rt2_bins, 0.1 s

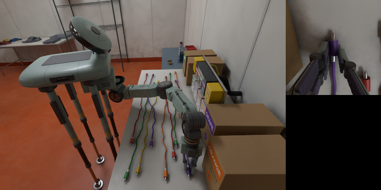R 517 -583 22, -8 -20 -98, -94 35 0, 16. Base. Camera 302 -917 682, 9 82 -56, 98 -16 -8

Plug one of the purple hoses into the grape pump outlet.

0 128 128 133 128 128 131 254 128 128 128
